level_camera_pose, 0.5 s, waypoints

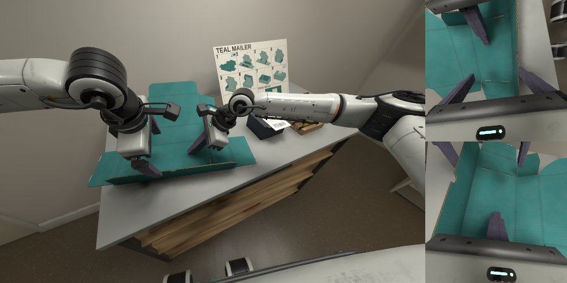R -77 401 340, -59 80 4, -15 -15 98, 0. L -168 324 274, -6 95 32, 17 33 -93, 128. Base. Head -10 46. Camera 420, 0 72 70, 100 0 0
R481600335441580504485485598000 L458581318494595532517533407128 B500500500 E500500

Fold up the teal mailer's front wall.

R481602334442581502485486598000 L455585332493594534518534408128 E501500
